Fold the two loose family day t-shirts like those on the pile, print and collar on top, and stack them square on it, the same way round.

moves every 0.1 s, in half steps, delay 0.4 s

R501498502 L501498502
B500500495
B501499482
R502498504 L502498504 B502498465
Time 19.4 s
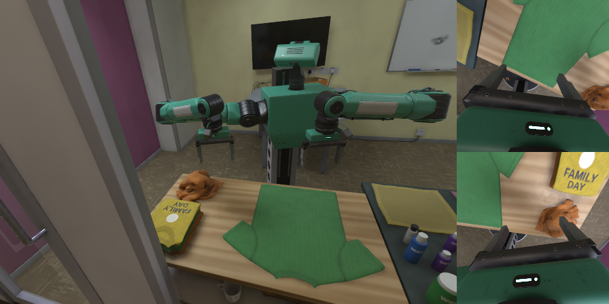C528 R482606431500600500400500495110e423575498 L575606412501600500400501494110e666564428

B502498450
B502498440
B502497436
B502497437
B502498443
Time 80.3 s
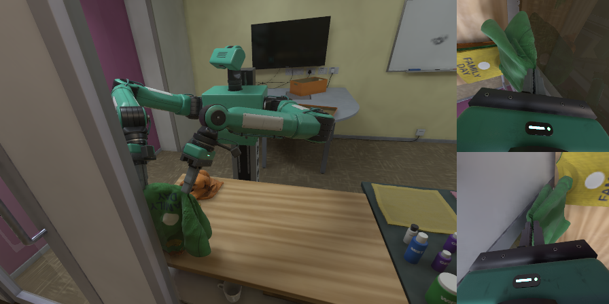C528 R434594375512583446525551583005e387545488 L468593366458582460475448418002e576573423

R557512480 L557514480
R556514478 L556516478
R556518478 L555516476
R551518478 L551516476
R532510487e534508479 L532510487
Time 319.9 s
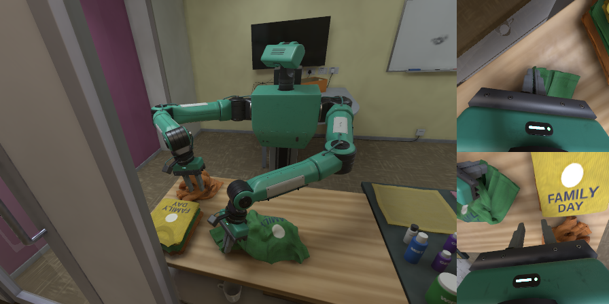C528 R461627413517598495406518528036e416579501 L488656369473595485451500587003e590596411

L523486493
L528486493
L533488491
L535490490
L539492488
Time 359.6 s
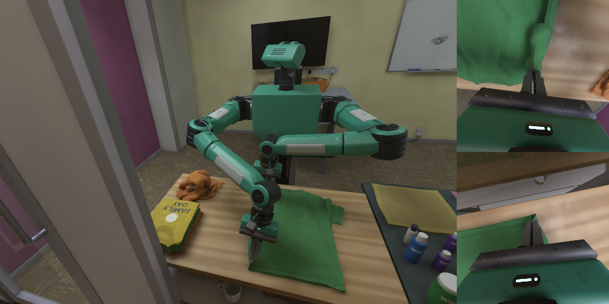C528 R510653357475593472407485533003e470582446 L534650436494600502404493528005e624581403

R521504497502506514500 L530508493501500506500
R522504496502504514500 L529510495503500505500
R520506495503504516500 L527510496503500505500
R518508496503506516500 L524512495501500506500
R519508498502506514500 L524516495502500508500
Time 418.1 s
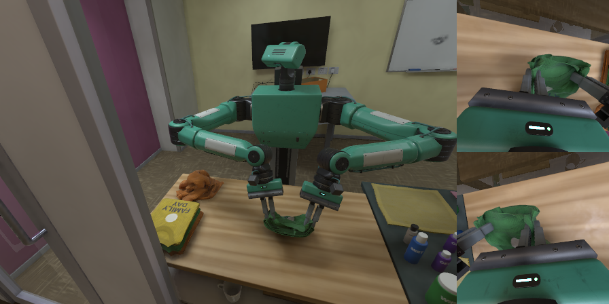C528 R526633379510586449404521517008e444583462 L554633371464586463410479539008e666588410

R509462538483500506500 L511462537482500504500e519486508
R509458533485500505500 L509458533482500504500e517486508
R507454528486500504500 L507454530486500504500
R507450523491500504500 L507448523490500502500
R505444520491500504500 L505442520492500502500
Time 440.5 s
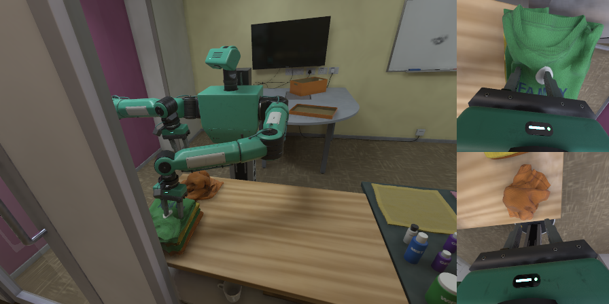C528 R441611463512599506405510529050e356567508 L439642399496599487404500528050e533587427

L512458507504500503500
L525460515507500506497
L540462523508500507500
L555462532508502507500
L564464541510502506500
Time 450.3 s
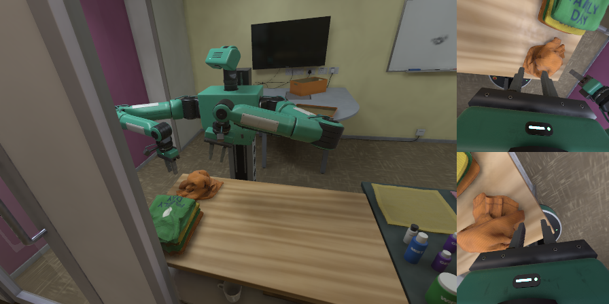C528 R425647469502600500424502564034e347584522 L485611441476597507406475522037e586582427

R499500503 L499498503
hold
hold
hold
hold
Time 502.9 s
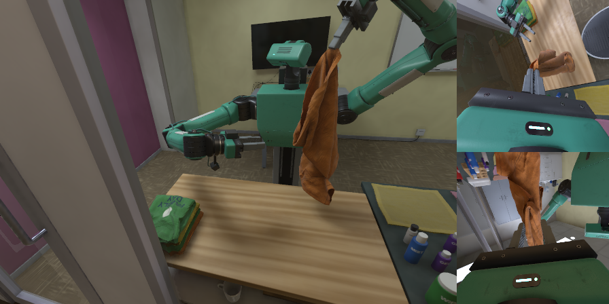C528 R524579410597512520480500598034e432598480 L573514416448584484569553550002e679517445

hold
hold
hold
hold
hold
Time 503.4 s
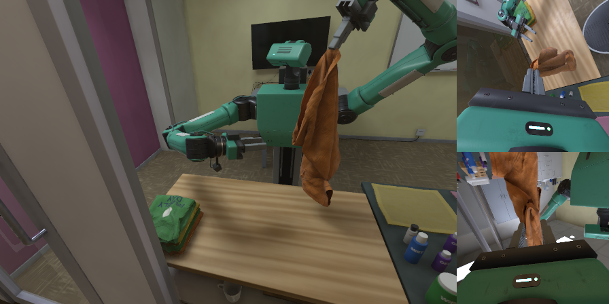C528 R524580411597511520480499598034e432599481 L573514416448584483571553547002e679517445

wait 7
R516500501
R531502501
R538502500
R537502503e510498484
R535502503e510498484
R534500502497500499500e512500483
R536500501
R534502502
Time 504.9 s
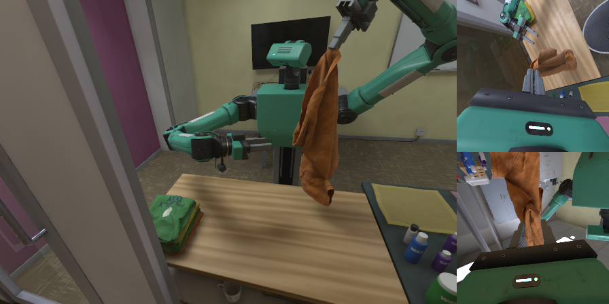C528 R530581411597511520480499598034e434600478 L573514416448584483571553547002e678517445

R521500501
hold
hold
hold
hold
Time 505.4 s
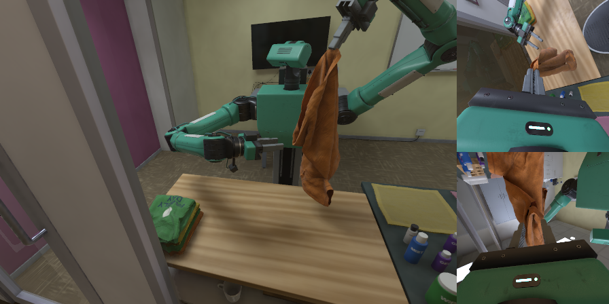C528 R539582411597510520480500598034e437600475 L573514416448584483571553547002e678517445

hold
R500498504
hold
hold
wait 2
R520502504500500500505
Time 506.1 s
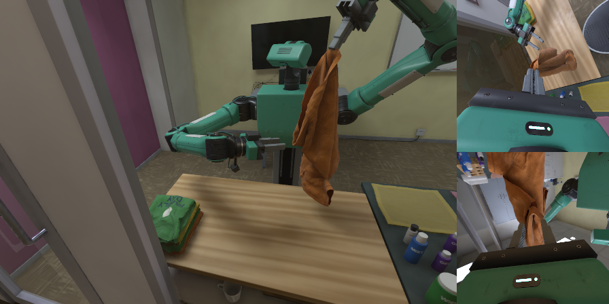C528 R539581411597510520480500598034e436600475 L573514416448584483571553547002e678518445

R537506507501500502510
R542506509
R537504507
R530504508
R526502508
R523500507
R520500506500502500497
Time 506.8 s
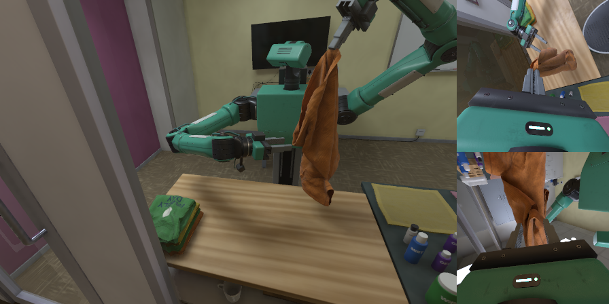C528 R546583412597511520480500598044e439601472 L573514416448584483571553547002e678517445

R516500506
R512500506500500500500
hold
hold
R499498503500500500492
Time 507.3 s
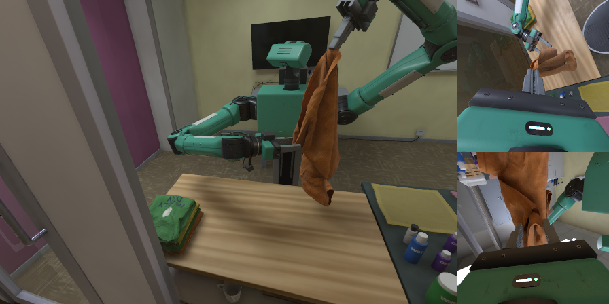C528 R553584413597511520480500598041e441601470 L573514416448584483571553547002e678517445

hold
R499498503500500500492
hold
hold
hold
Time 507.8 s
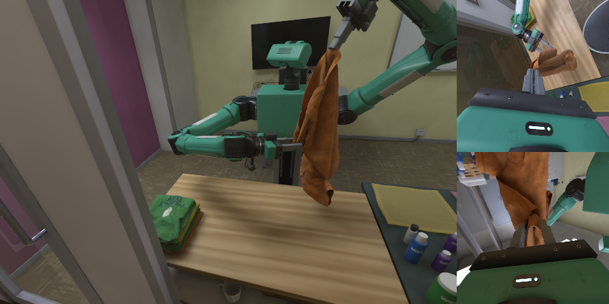C528 R554584413597511520480500598033e441601470 L573514416448584483571553547002e678518445

hold
hold
hold
hold
hold
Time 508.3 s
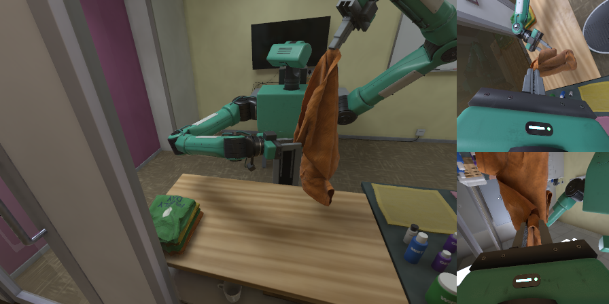C528 R554584413597511520480500598026e441601470 L573514416448584483571553547002e678518445

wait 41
R502498504500500500490
hold
hold
hold
R501500502500500500494
hold
R499498503498500501497
hold
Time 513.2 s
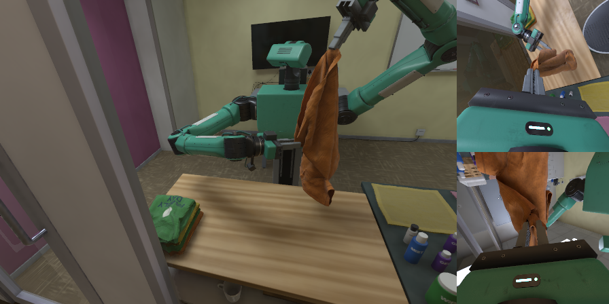C528 R554584413597511520480499598016e441601470 L573514416448584483571553547002e678518445

R501498502500500500505
hold
hold
hold
hold
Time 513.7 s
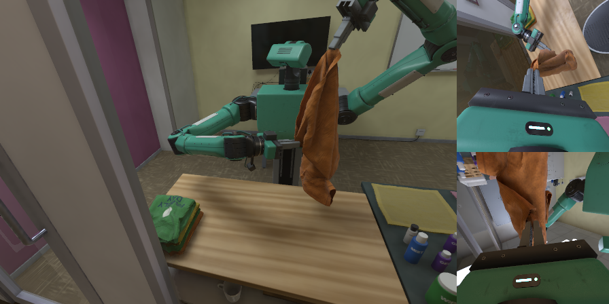C528 R554584413597511520480500598004e441601470 L573514416448584483571553547002e678518445

hold
hold
hold
hold
hold
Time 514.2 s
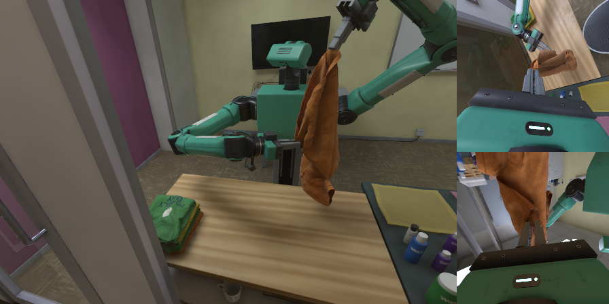C528 R554584413597511520480500598009e441601470 L573514416448584483571553547002e678518445

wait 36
R499498503500500500495
hold
hold
hold
hold
hold
hold
hold
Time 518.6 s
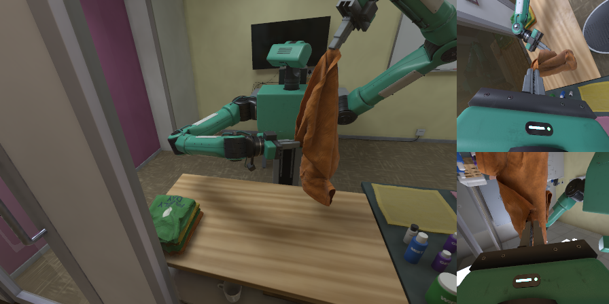C528 R554584413597511520480500598004e441601470 L573514416448584483571553547002e678518445

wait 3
R481492511495504504500 L503500501496506497500
R458484520494508510500e464468537 L504504500491512495500
R449478522493510514500 L504504503491512495500
R453480522492508515500 L504504503491512495500
R457480521492508515500 L506506499489512496500
R459478517493510514500 L507508497489512496500
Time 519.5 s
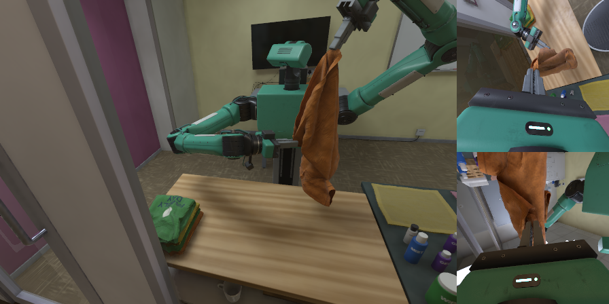C528 R550582415598515516483501599004e437598474 L573515416449584483573553542002e678518445

R461476516493510514500 L507508497490514494500
R464476517493510512500 L508508498490514494500
R467476515493510512500 L508508498491512495500
R469474515492510515500 L508508498491512495500
R473474513492510517500 L510508498490512494500
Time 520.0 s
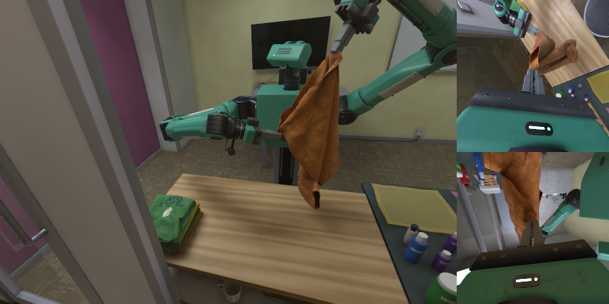C528 R537577420596529506492506599004e429588485 L575517415450585482580553528002e679520443

R475474512493510519500 L510510498488512494500
R475472512494512520500 L510512498488512494500
R476470511492514521500 L512512497489512492500
R478470510492512521500e499452521 L512512497489512492500
R480470509492512521500 L511512495489512492500
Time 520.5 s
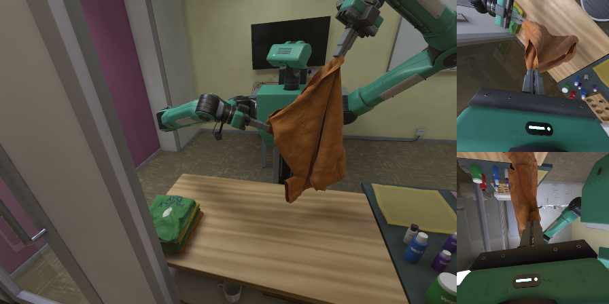C528 R529570423590543494500513599004e424580493 L577520414453586479585550513002e680522442

R482468509492514521500 L513512494490512494500
R484466508493512519500 L514512496490512494500
R486466507493512519500 L512512497488512493500
R486466509492512521500 L512512497488514493500
R486464509493514523500 L512512497490512494500
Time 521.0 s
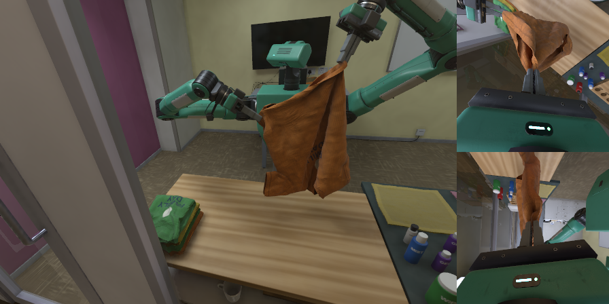C528 R522561425577560479510521597004e424568500 L580524412456587476590544497002e682524441

R490462507495514522500 L510512498492512493500
R492462506495514522500 L509512496491512491500e502502499
R489462505495516522500 L508512494491512491500
R489460505495516522500 L509512496489512492500
R492458506495514522500 L510512498490512494500
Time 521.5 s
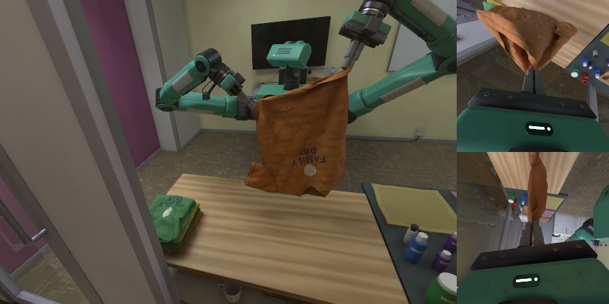C528 R518553427563571468516528595004e426557502 L582527410459587473591538484002e684526440

R494458507495514522500 L510512498492512493500
R495458504495514522500e528448502 L509512496491510491500
R495456504495516522500 L507512497489510492500
R496456506494514520500 L508510498490510494500
R497472504497508512500 L506506499496508495500
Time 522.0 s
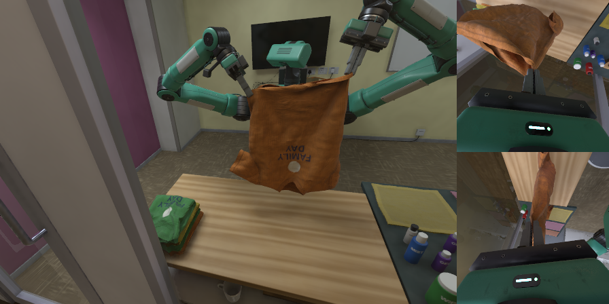C528 R516542428541580457522536590004e431544502 L584531409463588470591529470002e685527440

hold
hold
hold
hold
hold
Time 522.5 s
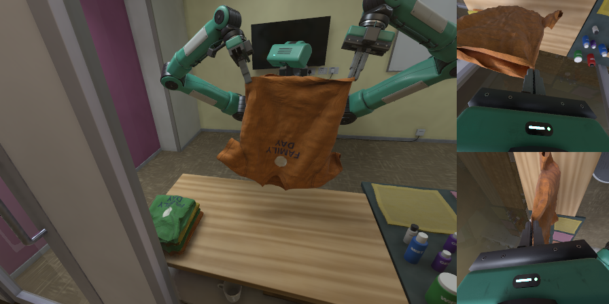C528 R515534428525584452525542587004e437535503 L586534407465588468590522462002e686529440

R504498503
L500498504
R502498504
hold
hold
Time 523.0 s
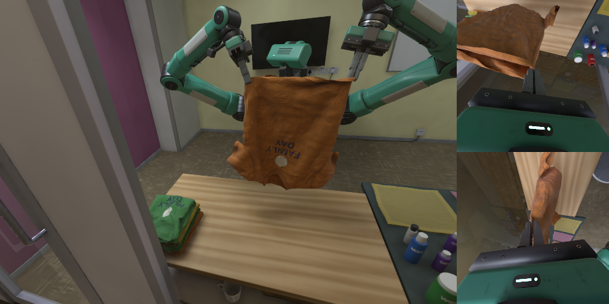C528 R515534428526584452525542587004e437535503 L586534407465588468590522463002e686529440

hold
hold
hold
hold
hold
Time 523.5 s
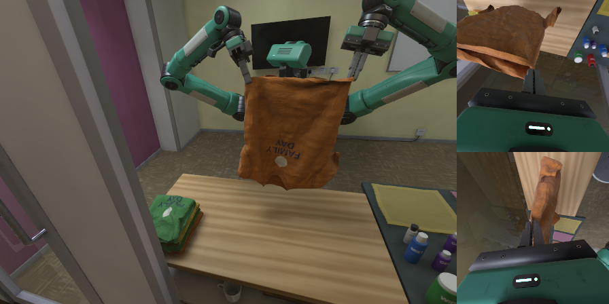C528 R515534428526584452525542587004e437535503 L586534408465588468590522463002e686529440

hold
hold
hold
hold
hold
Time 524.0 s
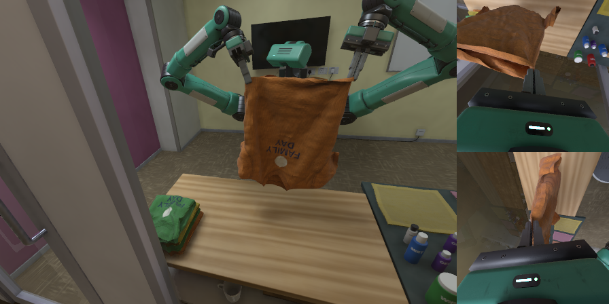C528 R515534428526584452525542587004e437535503 L586534408465588468590522463002e686529440

hold
hold
hold
hold
hold
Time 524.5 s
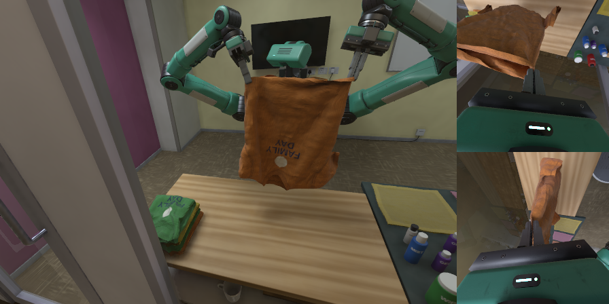C528 R515534428526584452525542587004e437535503 L586534408465588468590522463002e686529440

hold
hold
hold
hold
hold
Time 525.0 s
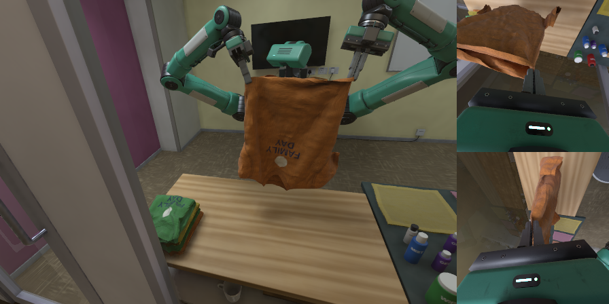C528 R515534428526584452525542587004e437535503 L586534408465588468590522463002e686529440

R499498503 L503498501498500501500
R497498504 L505498502
R495498504 L507498501
R493498503 L507498501
R493498503498502501500 L506498499
R493498503 L506498499
R495498504 L509500500
R495498504 L509500500
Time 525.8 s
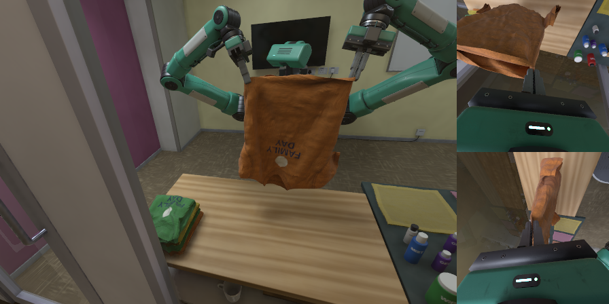C528 R514534429526584452525542587004e436535503 L587534407465588468590522462002e687529440

R494498505 L507498501
R493498503 L507498501497498499500
R503498501 L499498503500500500500
R505498502 L497498504500500500500
hold
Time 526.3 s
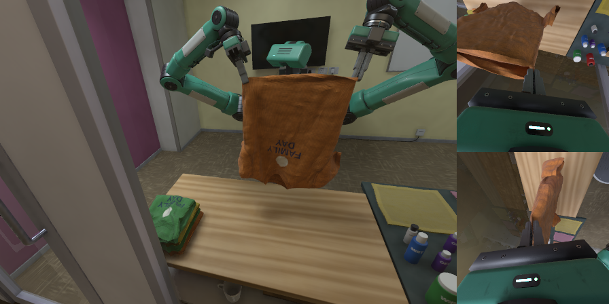C528 R512534429525584451526543587004e436536504 L589534407465588468590522462002e688530440

hold
hold
hold
hold
hold
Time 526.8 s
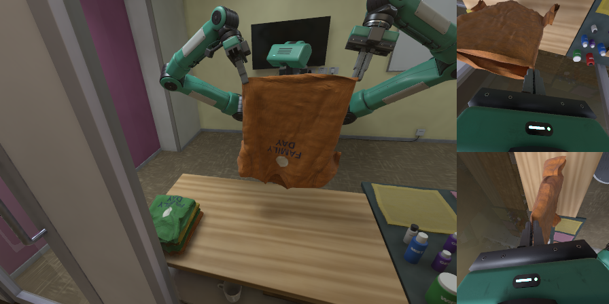C528 R512534429525584451526543587004e436536504 L588534407465588467590522463002e688530440

hold
hold
hold
hold
hold
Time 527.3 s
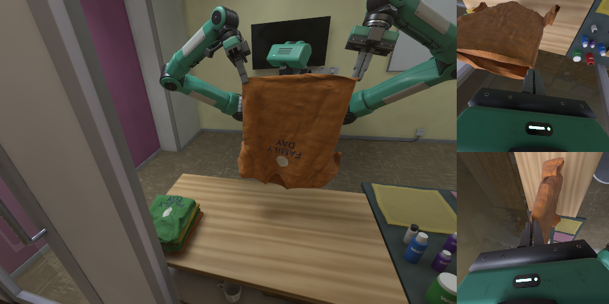C528 R512534429525584451526543587004e436536504 L588534407465588467590522463002e688530440

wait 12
R510500531504500500500 L508502531504500498500
R518502558507500501500 L517504559505500497500
R520502570508502503500 L520504570507500497500
R521504572510502502500 L520506570507500497500
R519506568509500500500e499492521 L518508567507500497500
R520508566509500500500e498490523 L521508568509500496500
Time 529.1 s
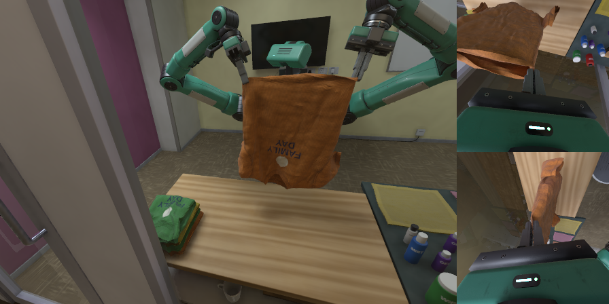C528 R514535432525585453526541588004e435535505 L589534410465588469590522463002e690530441

R521508572511500499500e499492521 L522506574512500497500
R523506582512500497500e497496521 L523506582512500497500e517498523
R524506588512500497500e496496524 L526508587510500498500e519498526
R525506590512500497500e499494525 L527508589512500497500e520498524
R524508584512500497500e498494523 L524508584511500495500
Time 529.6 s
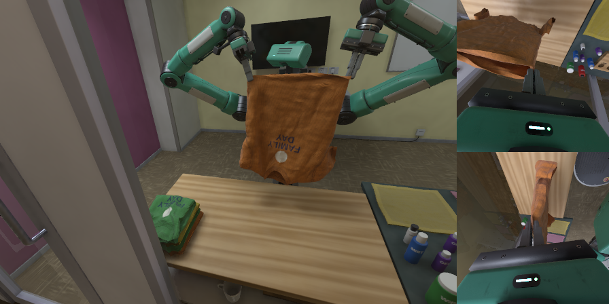C528 R519536451524588460526534590004e435533511 L595536429468591475591522465002e695530446

R522510574512500497500 L522510574511502495500
R516512557512500497500 L516512557512502497500
R511516537512500497500 L511516537512500497500
R506526517 L506528517
R501540506 L503540505504500498500
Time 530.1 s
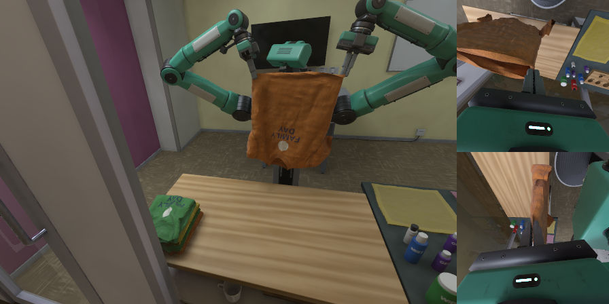C528 R526539474526591469527524593004e434531518 L601539452471594484592523468002e700530452

R499554503 L501554502
R500568504e482526509 L501568502e519526498
R500576504e481528511 L501576502
R500578504e481530507 L502578504
R499576503e483530501 L501576502
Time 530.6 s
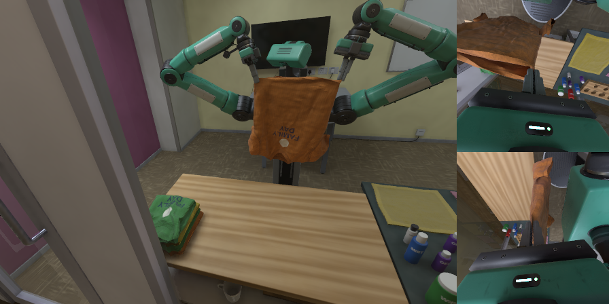C528 R528549480528593475528518594004e432535519 L603549458473596491592523469002e702534452

R498570501e485526501 L500570500
R497560495e488522499 L497560495498500501500
R495552485498500501500 L495552485496500502500
R491548471496500502500 L492548469496500502500
R487544458496500500500 L488544455496500500500
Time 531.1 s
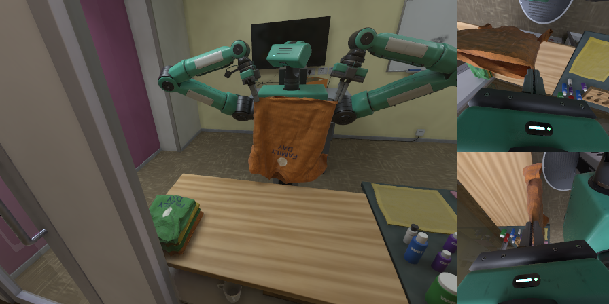C528 R528568480528593475528518594004e427542521 L603568458473596491592523469002e707541451

R482544444496500502500 L484542443496500500500
R479542437496500502500 L481542436496500500500
R480540434494500501500e493524481 L480540430495498503500e492518477
R479540432e496522482 L480538430495498503500e490514478
R480540434496502502500 L482538433494500501500e485516474
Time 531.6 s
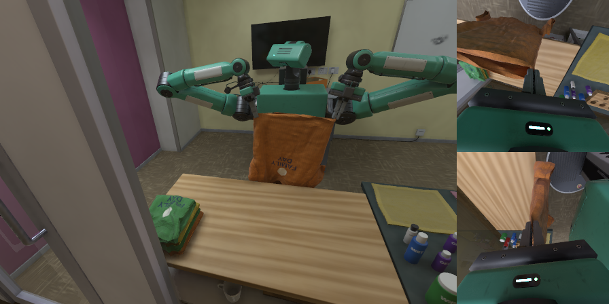C528 R525582472528592473527520594004e424549517 L601583450472595488592523468002e707547446

R480540439496502502500 L483540435e485516474
R481540441494500501500 L484542439496500502500e487516477
R483540446 L485540445496500502500
R484540448496500502500 L484540448494500501500
R483542446496502502500 L483542446
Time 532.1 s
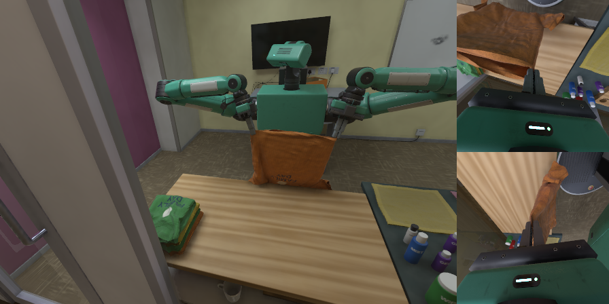C528 R520595454526592470527523593004e423556511 L595594431471595485592523467002e703551439

R483542446 L484542443496498502500
R483544446496500502500 L484542443496498502500
R483542446e503518479 L485540445496500500500e480510476
R483542446496500500500e505516478 L485540445496500500500e478508477
R484540448 L485540445e477514475
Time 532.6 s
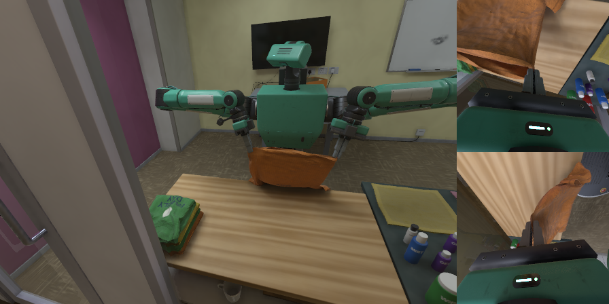C528 R515607438526591467527526593004e423563505 L591607415470594483591523466002e700556432

R484540448496500502500 L485540445496500502500e477518475
R483540446496502502500 L485540445495500503500e478516477
R484538448496502502500 L485538445
R484538448496500502500 L486536447496498500500
R484538448496500500500 L486536447
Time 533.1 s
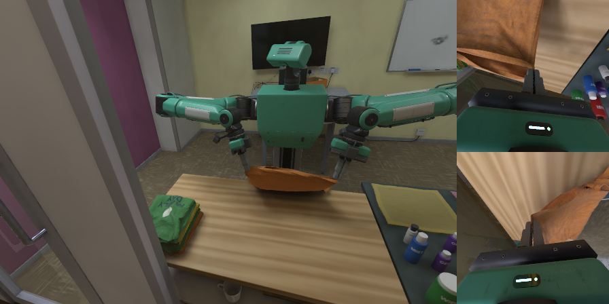C528 R511619423525590465527528592004e424568499 L586619400470593481591523466002e694560426

R483536450496500500500 L484536448496500502500
R483534450 L484534448496500502500
R485532450496502502500 L487534449496500500500e470512479
R485532450 L487532449e470512479
R484532452496500502500 L486532451496500502500e470518479
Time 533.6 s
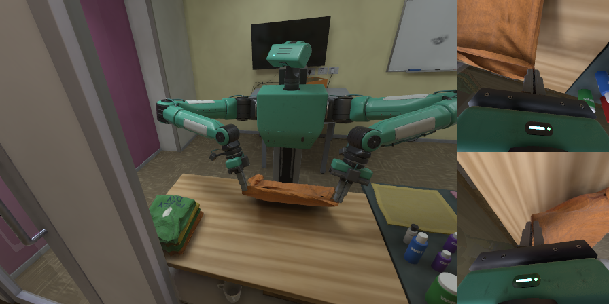C528 R506630408525589463526531591004e426574492 L582630385469592478591523466002e688565420

R486532451 L485530450e471516481
R486532451 L486530451
R486530451496500500500e516514473 L488528451497500499500
R484528452 L488530451496500500500
R484528452 L487528453
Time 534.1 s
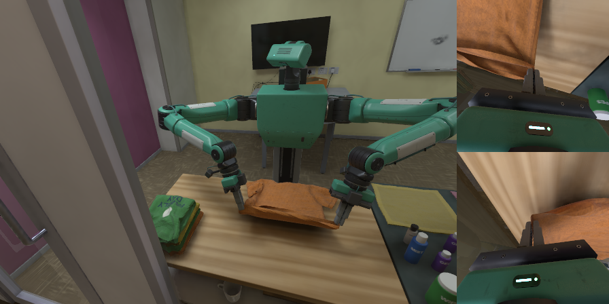C528 R502640394524589461526533591004e429579484 L578640370468591476591523465002e680569414

R485528454498502501500 L487528453
R487526453496502502500 L486528451496498502500
R487524453 L489526452
R488526455 L488524455
R485526454496500502500 L487524453497500499500
